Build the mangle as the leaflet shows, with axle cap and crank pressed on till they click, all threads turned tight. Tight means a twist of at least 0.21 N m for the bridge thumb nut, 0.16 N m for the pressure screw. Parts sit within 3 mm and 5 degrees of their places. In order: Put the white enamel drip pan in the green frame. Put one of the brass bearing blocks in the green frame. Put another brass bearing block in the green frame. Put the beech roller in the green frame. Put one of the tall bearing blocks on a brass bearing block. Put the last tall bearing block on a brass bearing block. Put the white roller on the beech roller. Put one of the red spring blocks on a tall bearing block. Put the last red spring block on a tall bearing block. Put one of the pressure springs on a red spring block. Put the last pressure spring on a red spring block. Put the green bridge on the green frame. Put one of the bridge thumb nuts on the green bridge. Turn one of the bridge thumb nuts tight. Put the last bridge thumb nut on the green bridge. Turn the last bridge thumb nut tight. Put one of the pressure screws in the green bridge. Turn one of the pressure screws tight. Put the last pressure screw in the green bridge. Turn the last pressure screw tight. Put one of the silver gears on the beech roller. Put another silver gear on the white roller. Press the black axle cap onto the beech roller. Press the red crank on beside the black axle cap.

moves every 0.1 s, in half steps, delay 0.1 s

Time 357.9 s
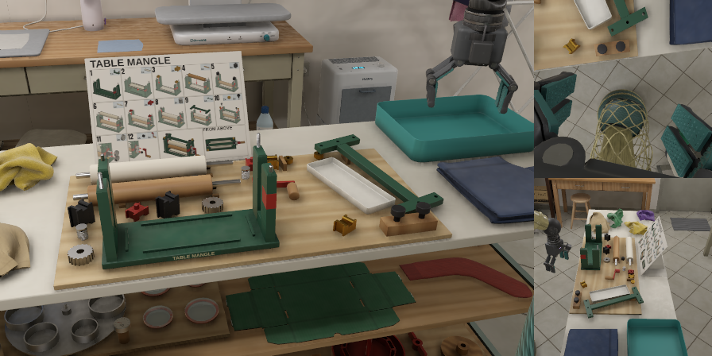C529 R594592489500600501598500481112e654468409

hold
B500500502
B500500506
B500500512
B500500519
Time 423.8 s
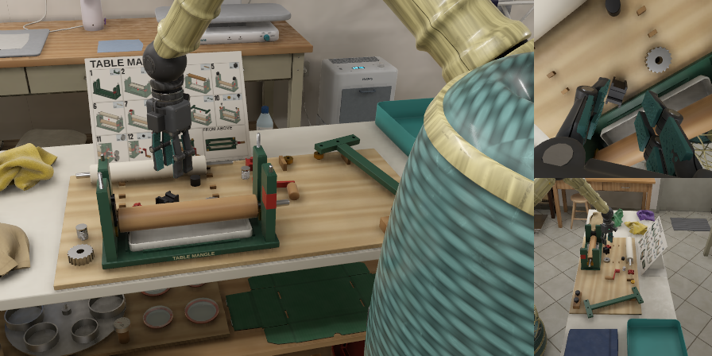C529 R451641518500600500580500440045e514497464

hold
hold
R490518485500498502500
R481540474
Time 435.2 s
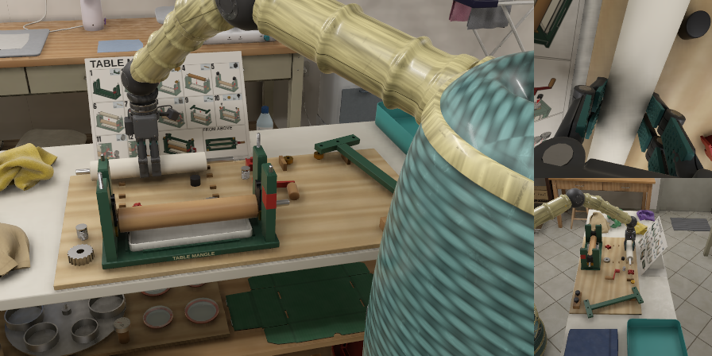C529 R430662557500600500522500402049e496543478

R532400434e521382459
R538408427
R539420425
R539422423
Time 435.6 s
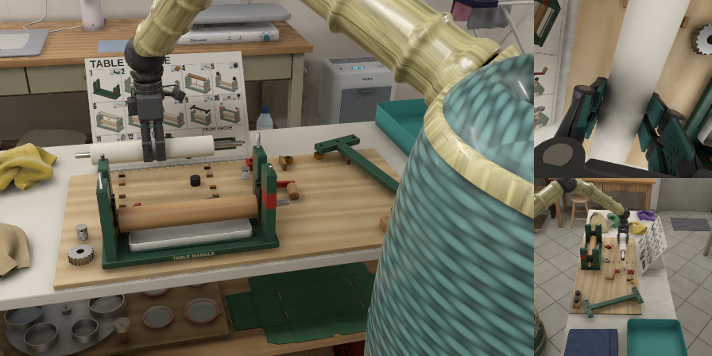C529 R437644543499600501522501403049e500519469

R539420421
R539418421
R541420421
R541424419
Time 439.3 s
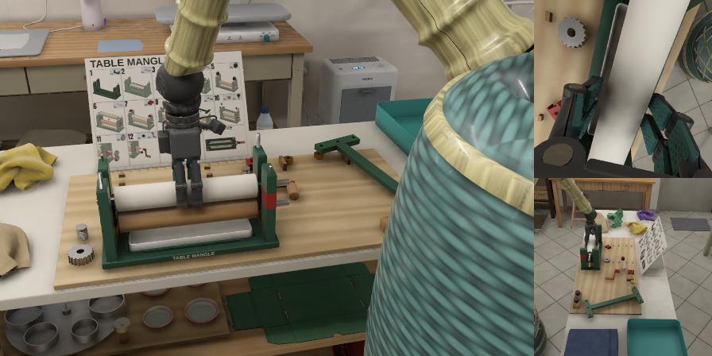C529 R462642491500600500522500403062e508486439

R500444502500494500500e528470485
R506452513500488500500e530474498
R512464533500480500500e531484521
R516480548500476500500e531494541
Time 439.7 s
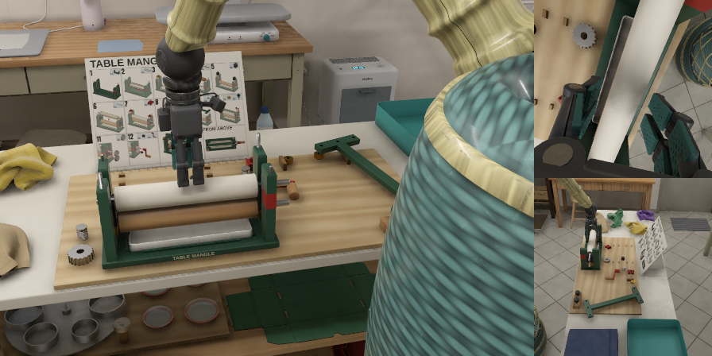C529 R463630493500600500529500404062e514479436

R519496556500474500500
R521506562500470498495
R522512570500466498500
R528516579500462500490
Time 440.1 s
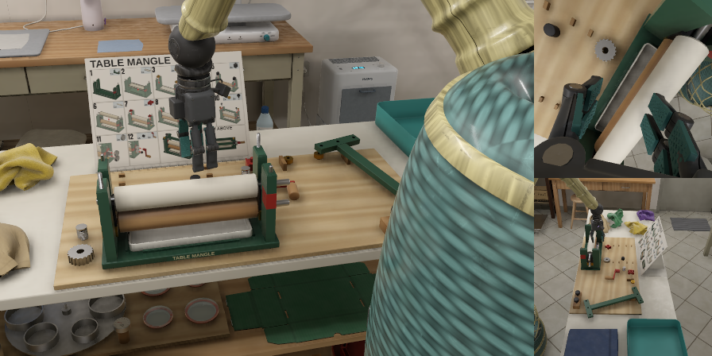C529 R468629506501600500549500413058e520479447

R531520591500456502500
R534522597500454500496e550534595
R532524597500454500500e551538593
R531524595500454500500
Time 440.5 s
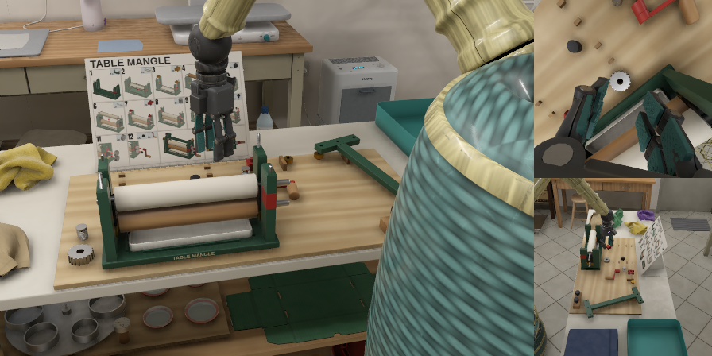C529 R474634526500600500575500434048e529485466

R531524593500454500500
R531524593500454502500
R531524595500454502500
R532524597502454500500
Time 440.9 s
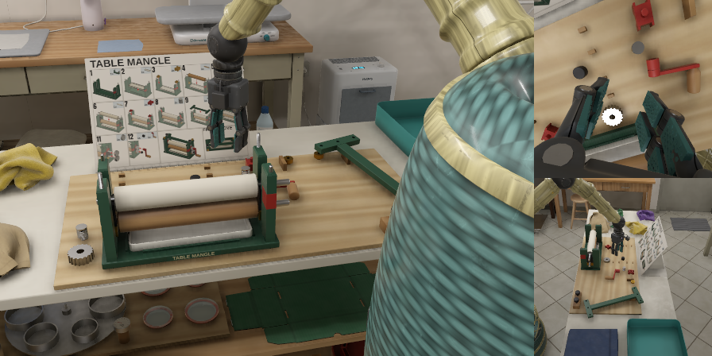C529 R481639547500600499593500464048e540495484

R531526595502454500500e550558568
R531524593500454500500
R533522593500454502500
R528520581502460502500
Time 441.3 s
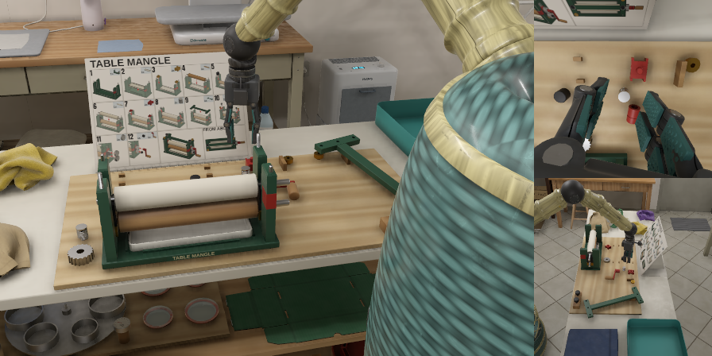C529 R489644568500600499600500499048e551509500

R519516560502470500500
R510508535502482500500
hold
hold
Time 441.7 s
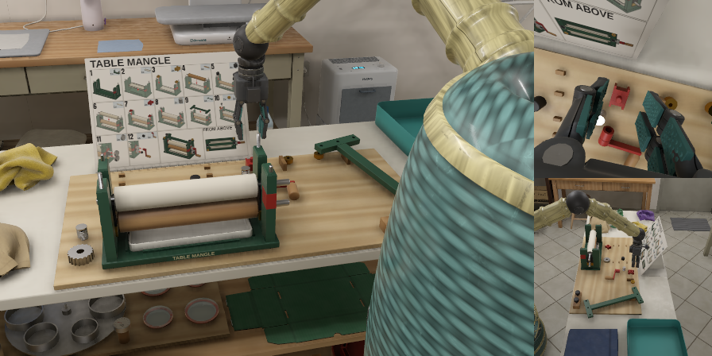C529 R493648580500600499598500518048e556519507

hold
R500498498500500500500
hold
hold
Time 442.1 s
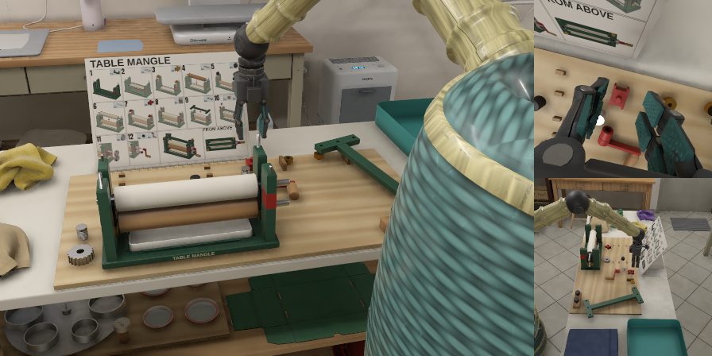C529 R493648580500600500598500518048e557518507

R502518482
R502540468
R504556469500500502500
R504560479
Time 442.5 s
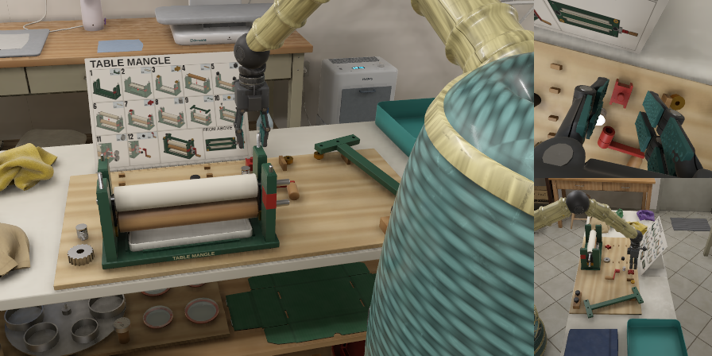C529 R493654576500600500598500518048e556519507

R503556490
R500546496e493530511
R498524498e499518508
Re502506504
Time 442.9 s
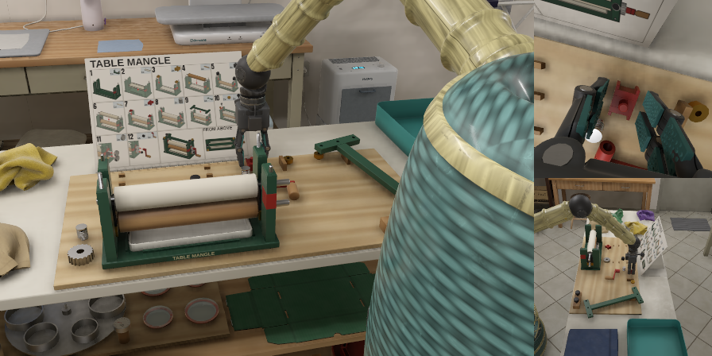C529 R494665574499600499598501518048e554525509

hold
R500498498500500500476
hold
hold
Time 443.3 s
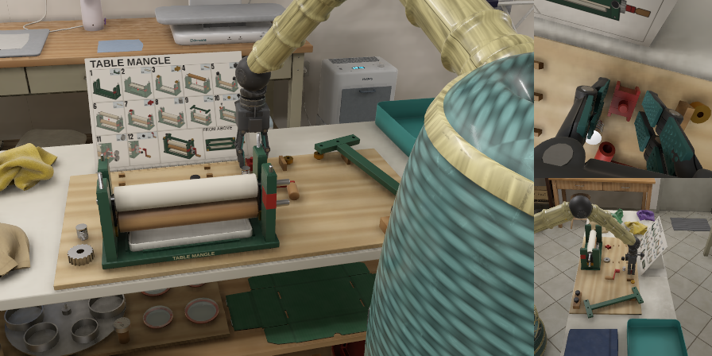C529 R494665574499600500598501518038e554526510

hold
hold
hold
R500480498502500500490
R501458492
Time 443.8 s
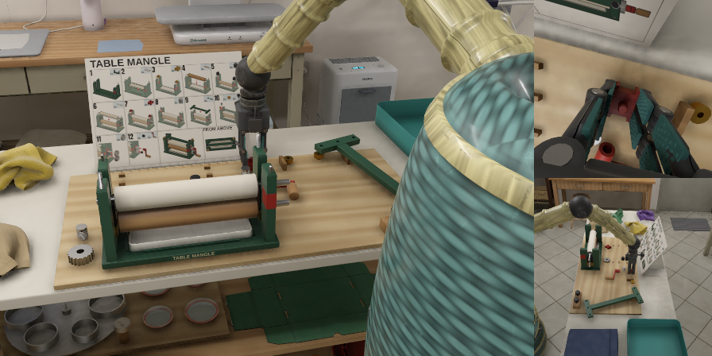C529 R494665574499600500598501518030e554526510

R503436475
R505424455
R505418441498498498500
R508418433498498498500
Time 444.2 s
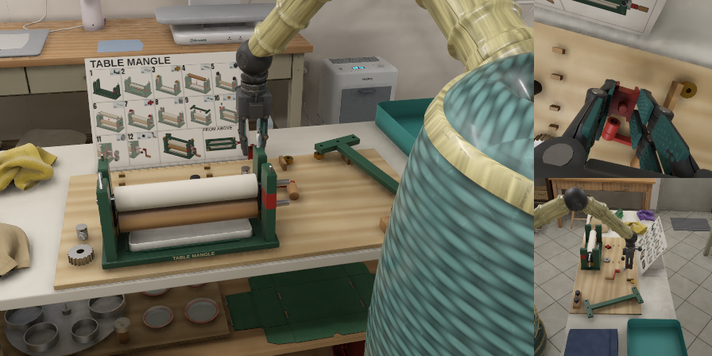C529 R494651568499600501598501518030e557515505

R507422427e529422456
R509424424
R509424422498498498500
R507424423
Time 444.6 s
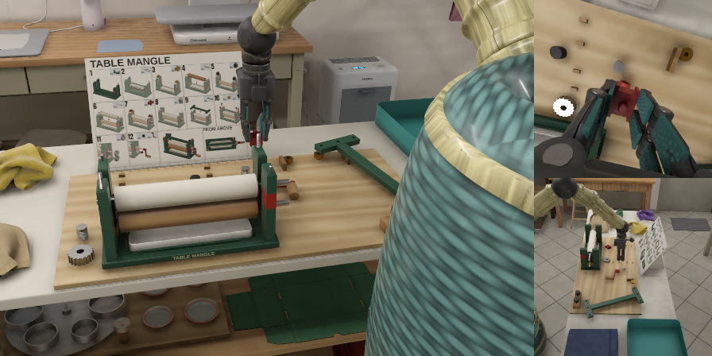C529 R496635552499600500598501519030e562497495

R507426423
R507426425500498500500
R507426425e534440444
R509428422498498498500
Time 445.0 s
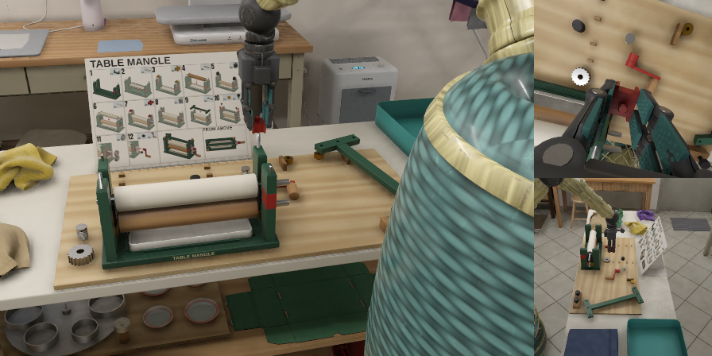C529 R498619536499600501598501521030e567482483

R508438429
R505454439
R505478439
R507498437
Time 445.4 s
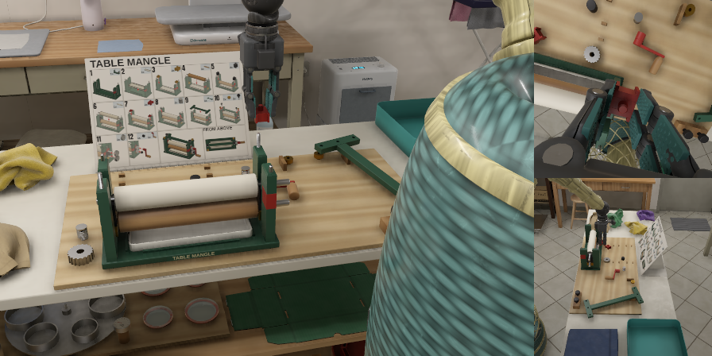C529 R499607521499600500598501521030e573471471

R507508437500498500500
R505510441e502486480
R507518441
R507526441
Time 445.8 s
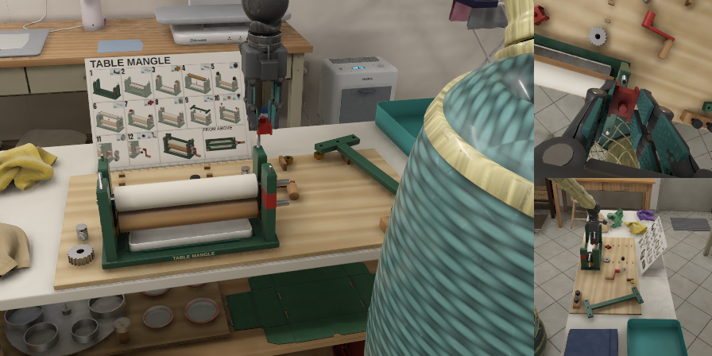C529 R500610508499600500597501522030e573467465

R503534457
R501534478
R501522492
hold
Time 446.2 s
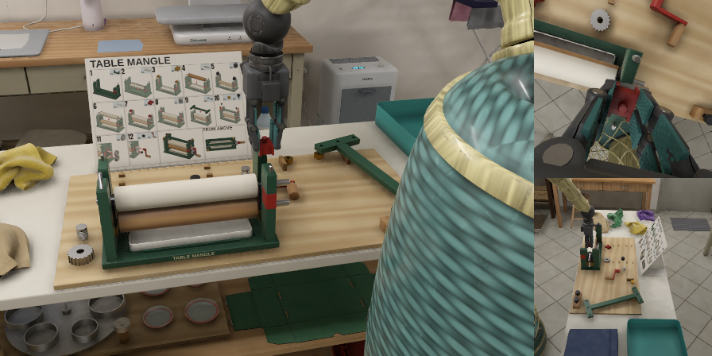C529 R501617500500600500597500522030e569466462

R500498498
hold
hold
hold
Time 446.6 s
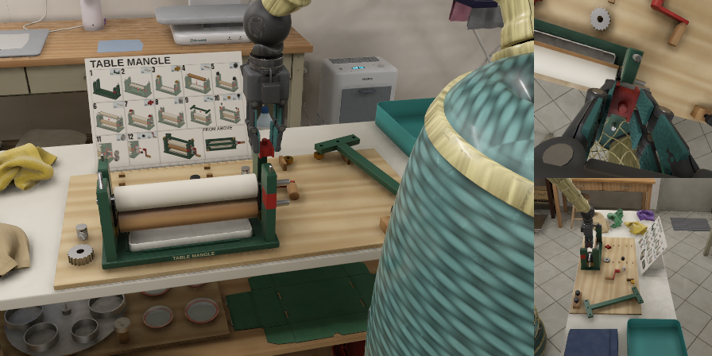C529 R501617500499600500598501522030e568467463

hold
R500498500
hold
hold
R500512500500498500500
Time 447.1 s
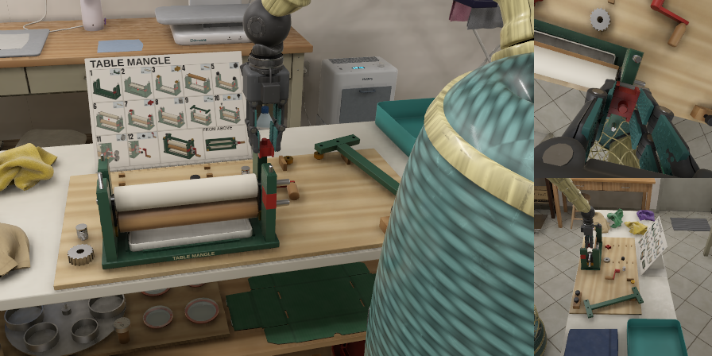C529 R501617500499600500597501522030e568467463

R502524500
R502532500
R500532500
R500536498
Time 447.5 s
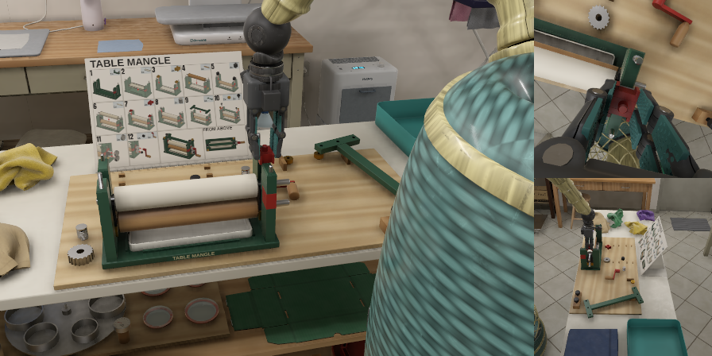C529 R501622501499600499597501523030e565469465

R500540498
R500534500e482520520
R500524500e490514517
R500510500e493508509
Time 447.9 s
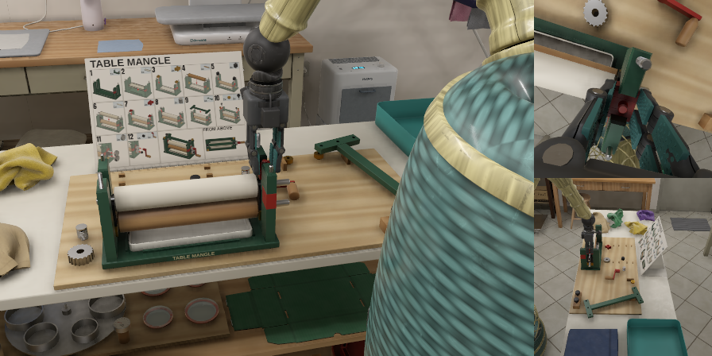C529 R501630500500600500597501523030e560472469

R500502498500500500500e496502500
hold
hold
R500498500500500500510
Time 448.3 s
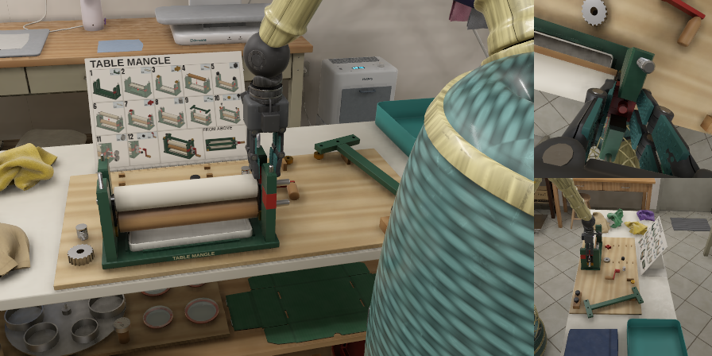C529 R501632500499600499597501523030e559473470

R500498500500500500508
hold
R500500498
R500496498
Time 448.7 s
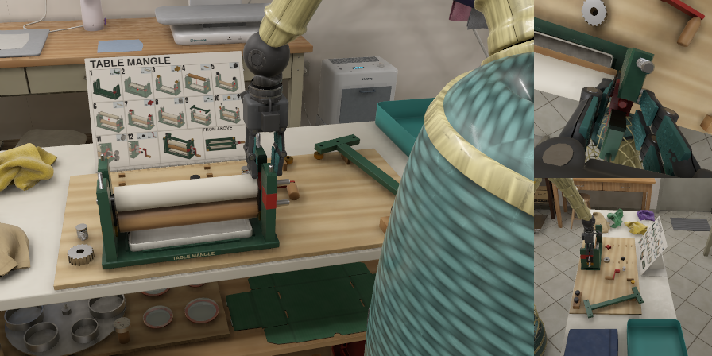C529 R501632501500600499597501523038e559473469

R500478500
R500458498500498500500
R496450497500492500500
R485456494500482500500
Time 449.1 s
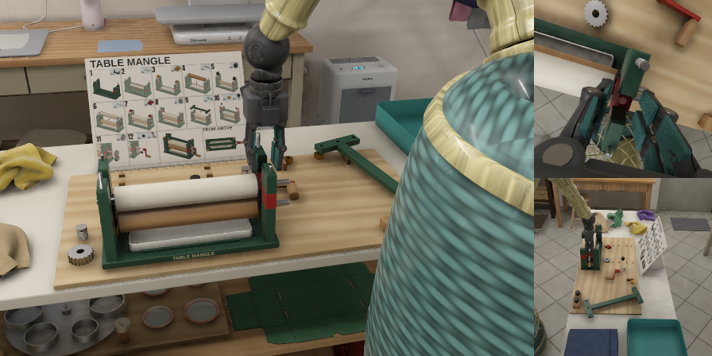C529 R501627501499600499597501524038e562471468

R458470489500464500500
R432482484498446500503
R413494482498434498500e483534540
R402502486500428500505e471544548
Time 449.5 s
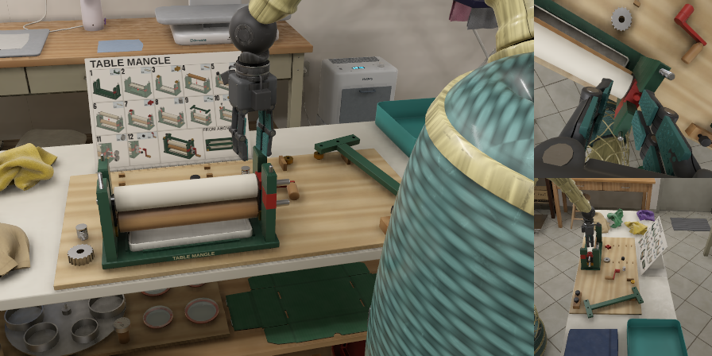C529 R493620498500600499588501548038e565471468

R396510490500426502500
R397512498498424502503
R398514506498424502500
R399514516500426502500
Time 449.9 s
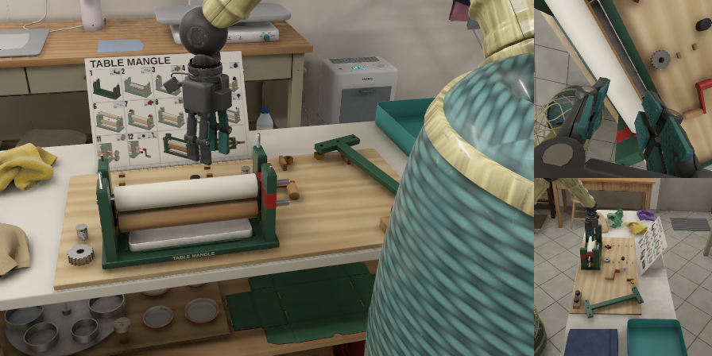C529 R471621496501600499548501587046e557482479

R400516524500426502500
R403516530500426502500e456578550
R411520535500430502500
R424524537498436502500
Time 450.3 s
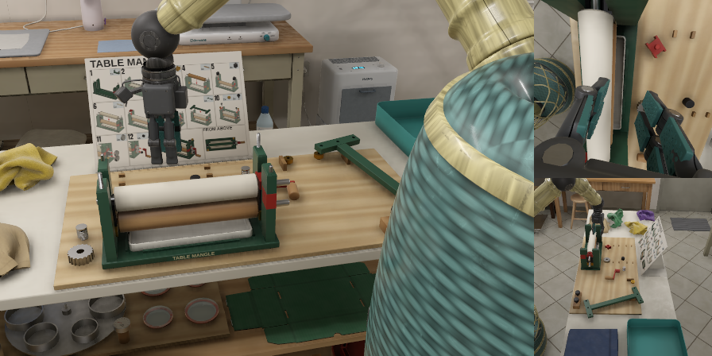C529 R452624500501600499501501600046e546497489

R445532529498446502500
R462542521500454502500
R468560520502446502500
R466576522500438502500
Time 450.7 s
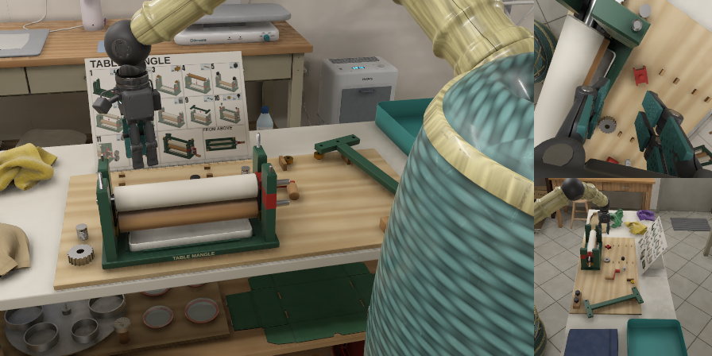C529 R436631508501600499453502588046e538511495

R468578522500440502500e473578527
R474564519500450502500
R487534512500472502500
hold
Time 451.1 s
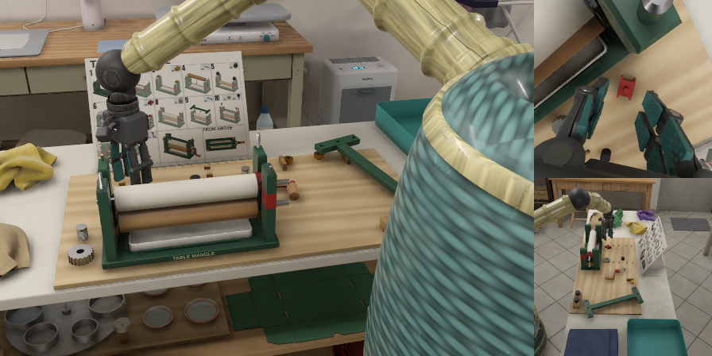C529 R429646513502600499420502560046e531527500

hold
hold
R505524507500500502500
R508548513
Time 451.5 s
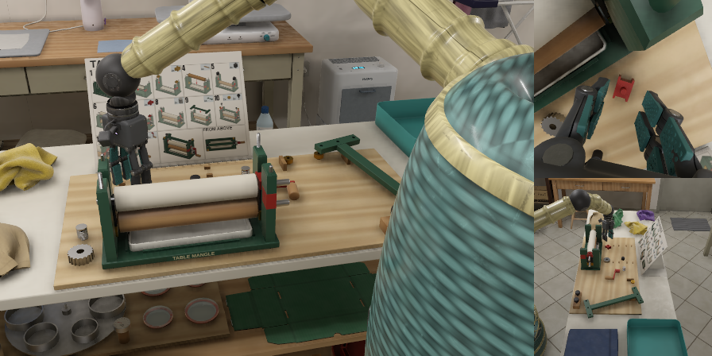C529 R429647513501600500418501557046e531528501

R509560511500500502500
R505560507
R502552502
R502542498
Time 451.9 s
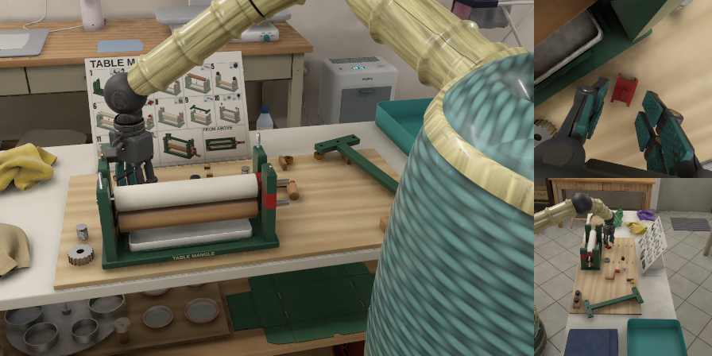C529 R431659516500600500418500557046e529534502

R500522498
hold
hold
R500498498500500502478
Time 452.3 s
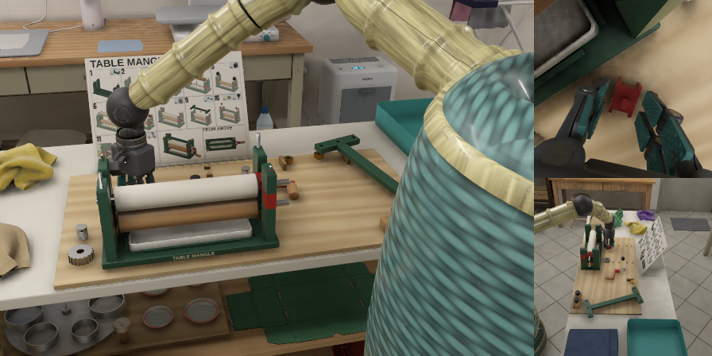C529 R431665516500600500418500557046e527537502

Re505504505
hold
hold
hold
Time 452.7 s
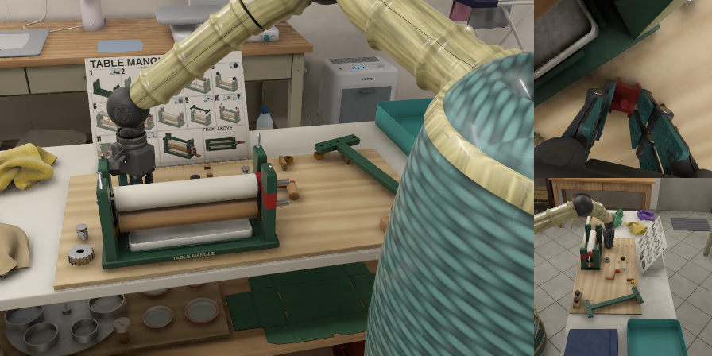C529 R431665516499600500418499557029e528538503

hold
R500478500500496500490
R498454498500492500500
R491426493500482500500
R484408488500474498500e518466496
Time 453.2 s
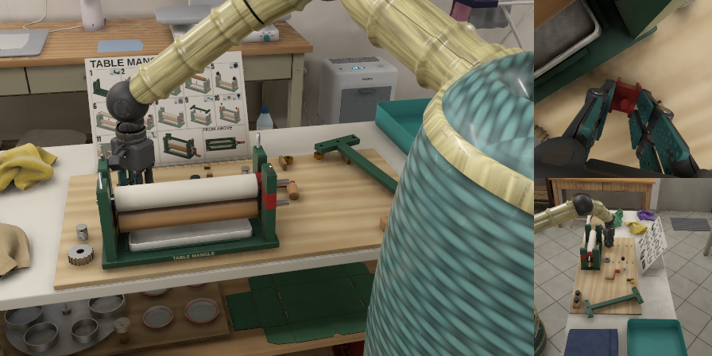C529 R430660516499600500416499555030e529535503

R476400487500470498500e515468494
R476406487500470500500
R480420488500474500500
R484432488500478500500
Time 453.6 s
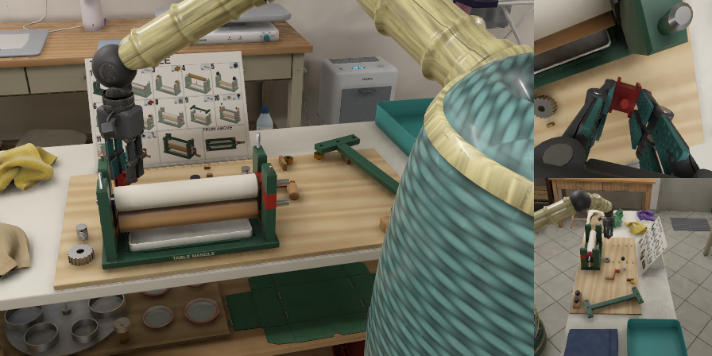C529 R426640513499600500407499536030e533527501

R482424484500476500500
R478412481500472500500e505474489
R477418479500474500500e503478490
R481436474500478500500e497484490
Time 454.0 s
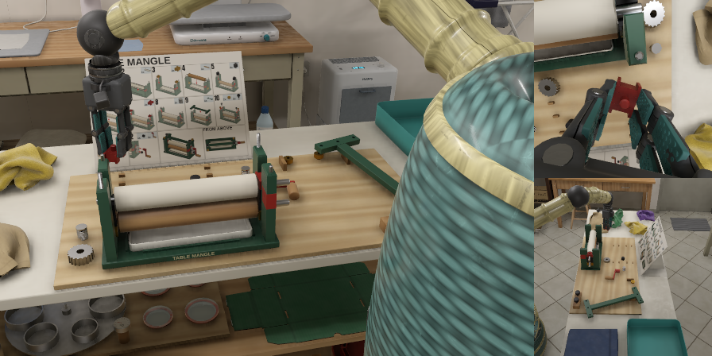C529 R422623510499600500401499517030e534521499

R479456456498478500500
R479472438498476500500
R490484433500478500500
R504490435500480500500
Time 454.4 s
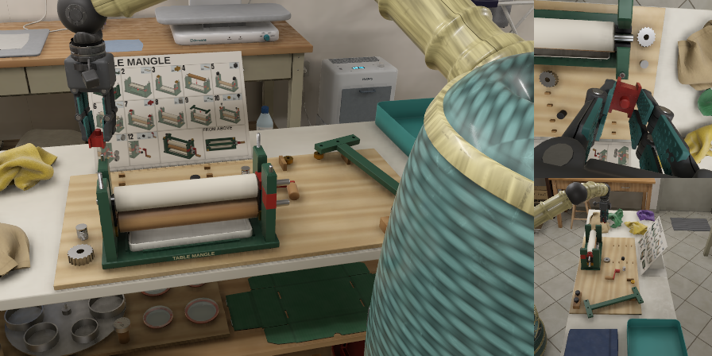C529 R418613501499600499400499500030e532518496

R522498435500478500500
R533508438500476500500
R529520454498482500500
R515526474498488498500e505514511
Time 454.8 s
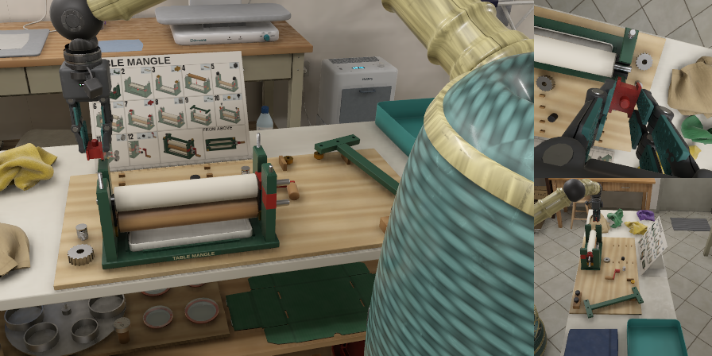C529 R422613487499600500402499483030e534513495

R505520491
hold
hold
R502496498
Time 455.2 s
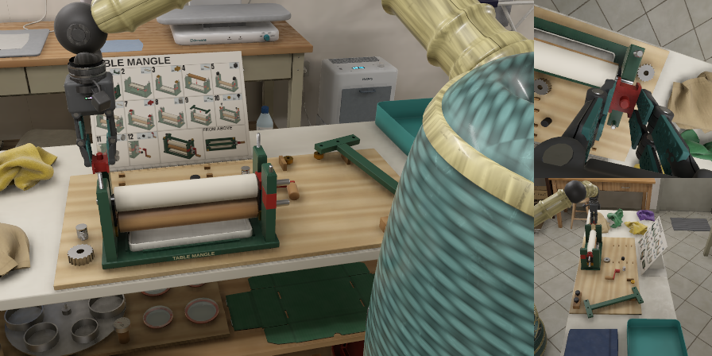C529 R423617484500600499403500477030e535515496

hold
hold
R500512500
R500524500
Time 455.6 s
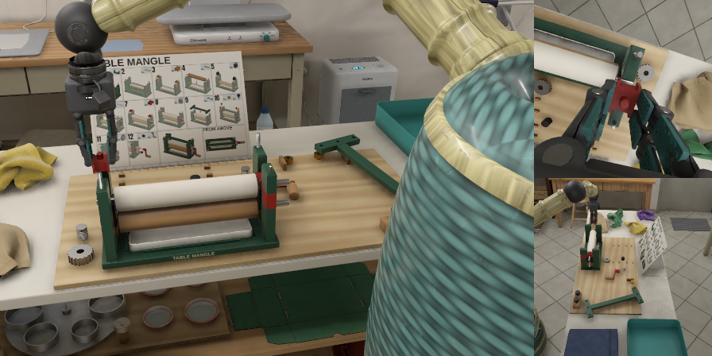C529 R424617484500600499403500477030e535515496

R498532500
R498532500500500502500
R500536500
R502540500
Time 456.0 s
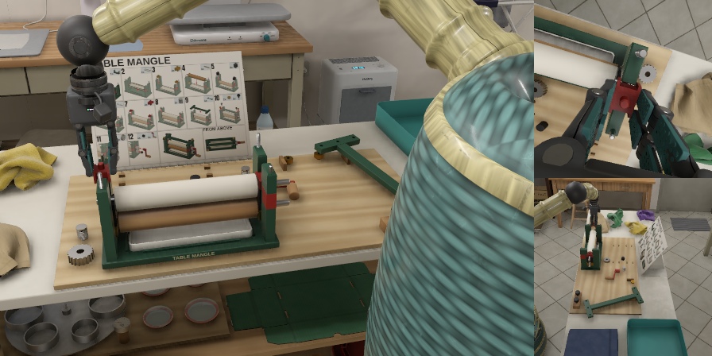C529 R423623484500600499403499478030e533518497

R500536500
R500526500
hold
R500502500
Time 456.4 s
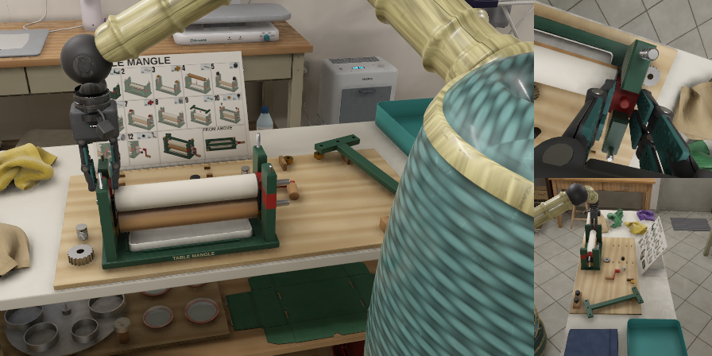C529 R423631484499600499403499478030e531521497

hold
hold
R500500500502500500510
R500500500502500500508
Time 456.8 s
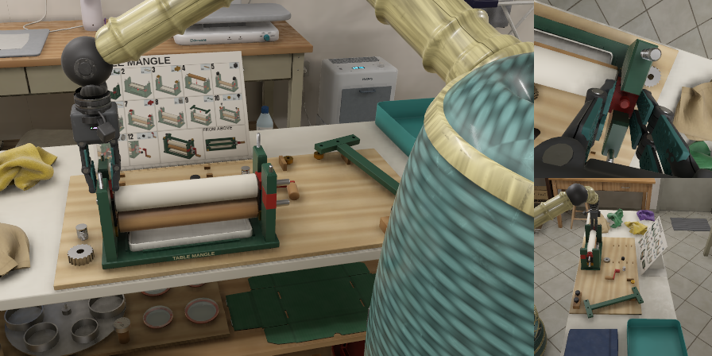C529 R423631484499600499403499478030e531521497

hold
R500498498
R500486498
R500464498e512490503
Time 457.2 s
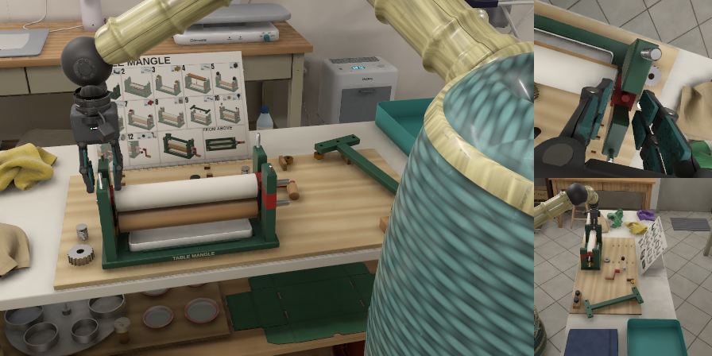C529 R423631484499600500403499478038e531520497

R498448500
R494444503
R485450506
R469462512500500500503
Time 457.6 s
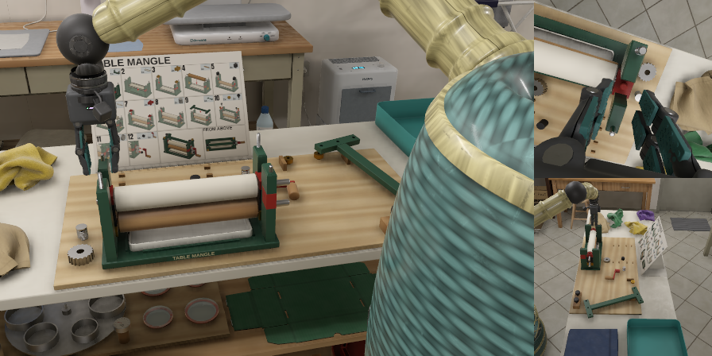C529 R423620484499600500403499478038e533517496

R454474520
R446486523
R450500522
R460516517e465530492
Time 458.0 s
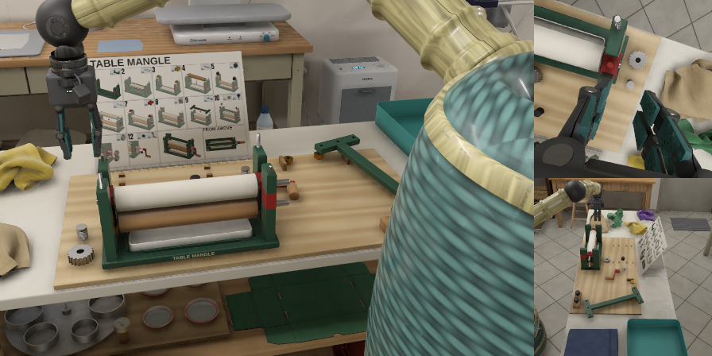C529 R414615488499600499403499478041e527518493

R469532512e471534497
R477546509e474532499
R485558506e476532501
R491568505e478536503
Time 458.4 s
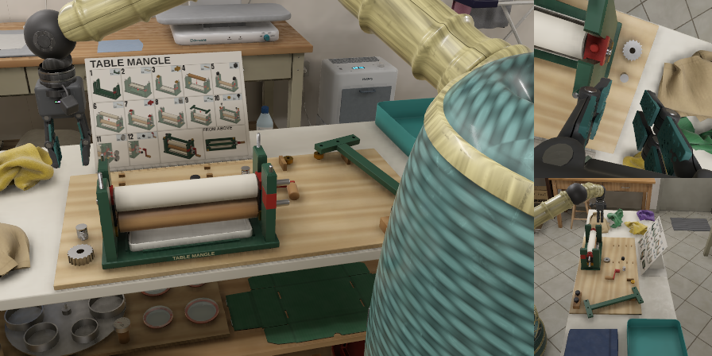C529 R406623492499600499403499478041e520525492

R494572503e482538504
R498568500e484534504
R500562498e488530503
R502554498
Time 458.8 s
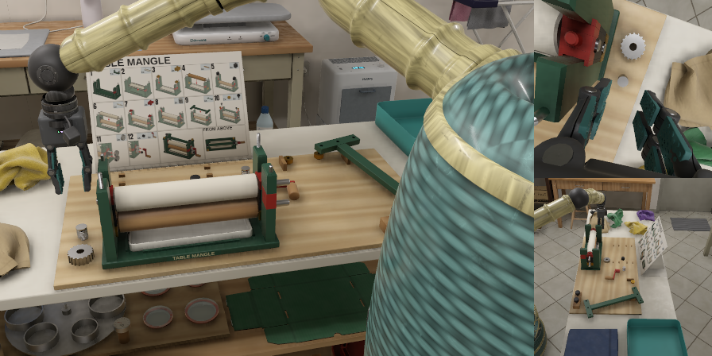C529 R405639492499600500403499478041e516533493

R502538500
R500516500
hold
R500498498
